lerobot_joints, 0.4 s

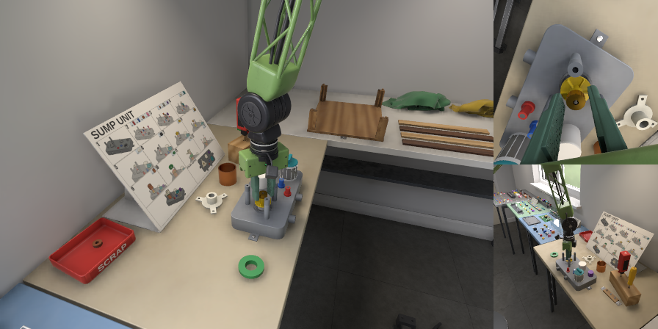R joints -1 46 119 0 15 -155, 749 14 75, 0 0 -100, 42 91 0, 32. Torso joints 761. Camera 387 480 546, 56 -63 -53, -75 -66 -2
{"j1.pos": -1.2, "j2.pos": 45.8, "j3.pos": 119.4, "j4.pos": 0.2, "j5.pos": 15.0, "j6.pos": -154.5, "grip.pos": 31, "t1.pos": 761.2}

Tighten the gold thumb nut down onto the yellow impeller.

{"j1.pos": -1.2, "j2.pos": 45.8, "j3.pos": 119.4, "j4.pos": 0.3, "j5.pos": 15.0, "j6.pos": -154.4, "grip.pos": 11, "t1.pos": 761.2}
